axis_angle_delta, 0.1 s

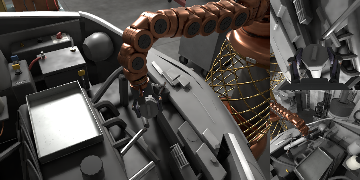R 733 160 213, -20 26 -94, 90 -32 -28, 73. Camera 1041 671 873, -32 -66 -68, -90 44 0

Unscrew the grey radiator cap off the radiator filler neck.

position: 0.2 0.1 0.1; rotation: 0.86 -0.51 -0.06 0.5; gripper: 8.5
